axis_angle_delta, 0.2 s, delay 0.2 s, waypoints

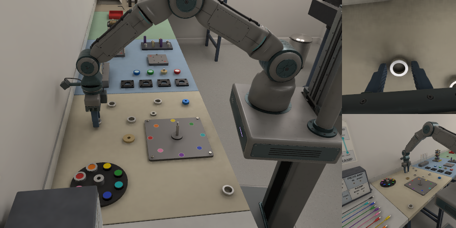R 677 66 867, 0 0 -100, 17 -98 0, 44. Base. Camera 415 879 1490, 0 -81 -58, -100 -3 5

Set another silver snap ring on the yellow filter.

position: 0.0 0.0 0.0; rotation: 0.21 0.98 0.06 0.3; gripper: 0.0
base: 0.0 0.0 0.0
